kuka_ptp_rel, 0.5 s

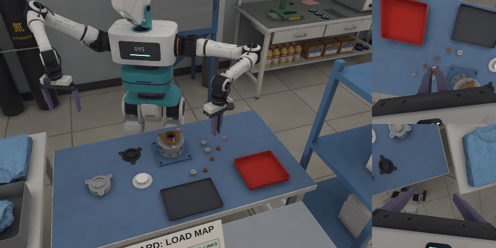R joints -26 130 23 115 -60 68 -144, 395 -321 226, 0 0 -100, 0 -100 0, 128. L joints 103 76 -103 107 93 -89 -105, 412 400 169, 0 -1 -100, 70 -72 1, 14. Torso joints 388. Base. Camera 1463 395 1068, -77 -10 -63, -13 99 0

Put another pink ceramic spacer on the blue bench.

R: PTP_REL {A1 -0.08, A2 -0.02, A3 -0.07, A4 0.10, A5 -0.13, A6 -0.17, A7 0.08}
L: PTP_REL {A1 -8.70, A2 1.66, A3 -8.60, A4 -5.09, A5 -5.48, A6 16.00, A7 -6.15}
L: GRIP(0.1)
SET_torso({t1 1.2})
